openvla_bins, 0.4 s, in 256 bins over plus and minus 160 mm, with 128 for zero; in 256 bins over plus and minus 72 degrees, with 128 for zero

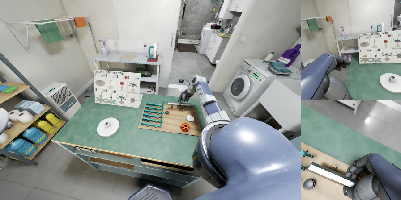R 244 29 825, -36 89 26, 11 -24 97, 15, tips 15 31 124, 24 61 125, 6 61 125, -10 40 60, -21 40 55. L -544 154 365, 43 29 85, 27 86 -43, 96, tips 15 12 123, 21 -106 124, 4 -106 125, -13 -107 122, -28 -104 102. Base. Camera 1532, 0 -72 -69

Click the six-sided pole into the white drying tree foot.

78 96 77 133 122 99 1 128 128 128 128 128 128 128 128 128 128 129 126 128 129 127 128 128 128 128 128 128 255 128 128 128 128 128 128 128 128 128 128 128 128 128 128 128 128 128 128
